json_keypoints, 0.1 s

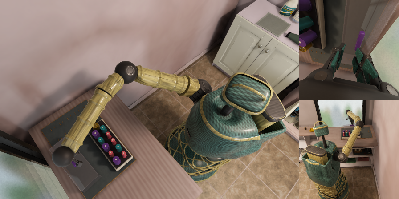R 893 -16 160, 15 -29 -95, 91 42 1, 32. Base. Camera 571 294 1212, -14 -45 -88, -97 25 3
{"arm": {"points": [875.1, 18.7, 273.4, 868.9, -26.8, 159.5, 916.4, -4.5, 160.1]}, "base": [0.0, 0.0, 0.000]}

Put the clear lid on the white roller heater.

{"arm": {"points": [886.9, 39.4, 268.4, 886.1, -11.3, 156.5, 931.5, 15.0, 156.5]}, "base": [-0.1, 0.0, 0.000]}
